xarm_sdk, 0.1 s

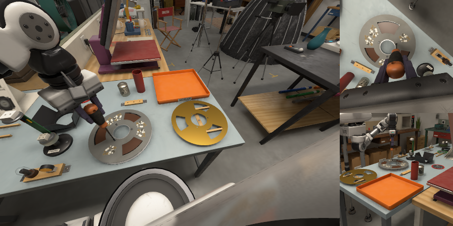R 533 108 184, 1 0 -100, -63 78 0, 31. Base. Camera 242 -28 453, 61 -23 -76, -36 -93 0
arm.set_servo_cartesian([533.2, 107.8, 183.9, -179.9, 0.5, -141.0])
arm.set_gripper_position(243)
base.move(0.0, 0.0, 0.0)

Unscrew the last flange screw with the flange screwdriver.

arm.set_servo_cartesian([532.3, 108.1, 181.9, -179.8, 0.1, -112.0])
arm.set_gripper_position(168)
base.move(-0.1, 0.2, 0.0)
